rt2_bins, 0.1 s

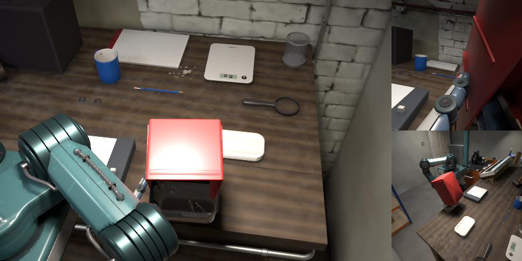R 262 220 185, -12 97 21, 98 8 20, 0, tips 0 9 125, 10 22 133, -10 17 132. Camera 460 -301 897, -11 68 -72, 99 15 -1

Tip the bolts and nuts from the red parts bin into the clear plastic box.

0 128 126 128 134 129 128 255 128 128 128 128 128 128 128 128 128
